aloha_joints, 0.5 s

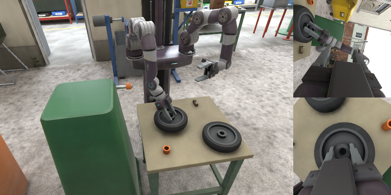R joints -10 40 32 94 -57 -25 20, 496 -32 70, 36 43 -83, 76 -65 0, 48. L joints 32 31 34 112 -97 -90 94, 402 141 278, 43 -91 0, 1 0 100, 72. Torso joints 573. Base. Camera 1250 -263 769, -80 10 -59, 14 99 -3
[0.559, 0.535, 0.602, 1.950, -1.690, -1.573, 1.633, 0.76, -0.170, 0.703, 0.565, 1.648, -0.996, -0.444, 0.344, 0.51, 0.573, 0.000, 0.000, 0.000]

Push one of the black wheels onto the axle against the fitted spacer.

[0.559, 0.536, 0.603, 1.950, -1.691, -1.573, 1.631, 0.76, -0.156, 0.643, 0.498, 1.745, -1.095, -0.466, 0.480, 0.40, 0.574, 0.000, 0.000, 0.000]
